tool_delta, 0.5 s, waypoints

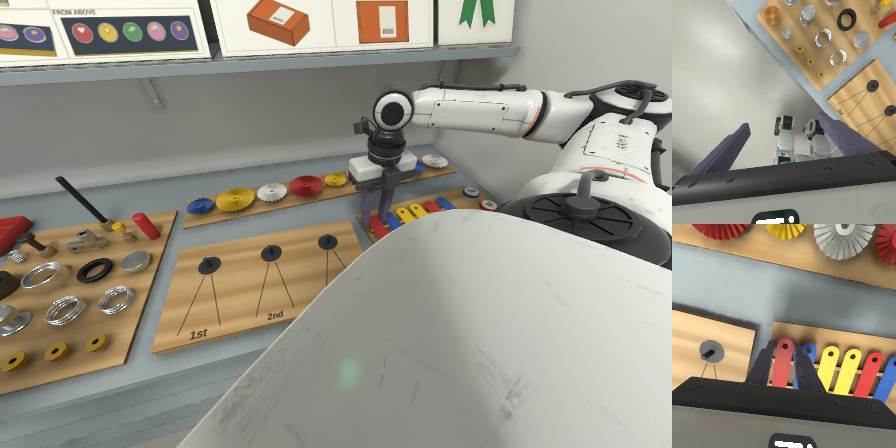R 92 388 395, 0 100 0, 93 0 36, 34. L -367 167 -43, 0 100 0, 35 0 94, 128. Base. Head -52 46. Camera 415, 0 72 70, 100 0 0

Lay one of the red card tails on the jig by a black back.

R498500500500500500490 L500500500 B500500500 E500500
